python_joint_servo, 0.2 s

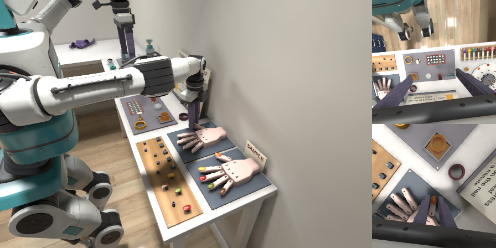R joints 96 14 -111 62 -75 75 -74, 573 -103 36, 0 1 -100, 87 49 0, 24. L joints 126 42 -100 105 -61 97 -118, 403 179 269, 0 0 -100, 0 100 0, 128. Torso joints 324. Base. Camera 214 -725 556, 37 72 -59, 89 -46 0
right.servo_j([1.668, 0.244, -1.936, 1.084, -1.316, 1.314, -1.290])
right.gripper.move(0.024)
left.servo_j([2.196, 0.732, -1.749, 1.832, -1.063, 1.691, -2.052])
left.gripper.move(0.128)
torso.move(0.324)
base.move(0.000, 0.000, 0.000)

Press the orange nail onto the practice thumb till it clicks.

right.servo_j([1.671, 0.247, -1.936, 1.089, -1.316, 1.315, -1.288])
right.gripper.move(0.030)
